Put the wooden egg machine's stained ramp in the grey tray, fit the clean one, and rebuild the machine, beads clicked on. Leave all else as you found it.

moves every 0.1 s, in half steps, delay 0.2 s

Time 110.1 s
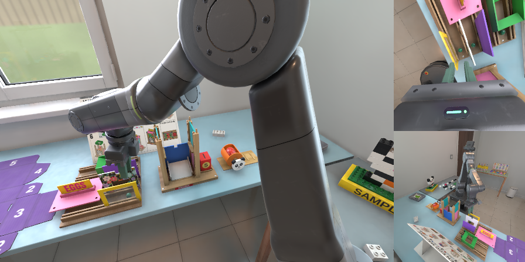C532 R435601350491600499492500600023e507502298

R468498522503472488500
R477500516503480492500
R487500509502488496500
R496500504500494498500
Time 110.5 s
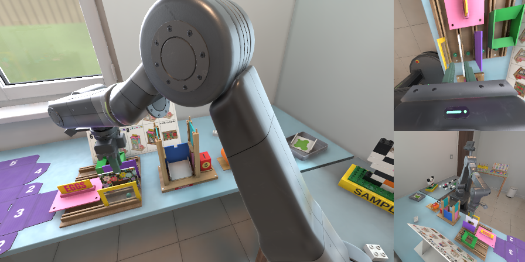C532 R428601355499600500474500597023e497508302

R498500502
R500500500500498500500
hold
hold
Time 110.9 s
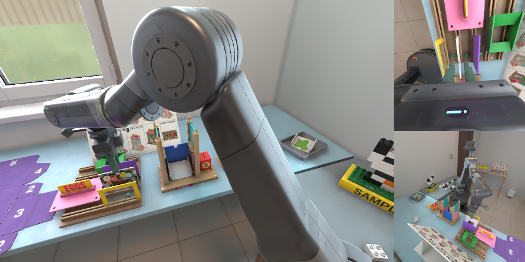C532 R427602355500600500472500596023e496509303

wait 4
R502496498
hold
hold
R502502500
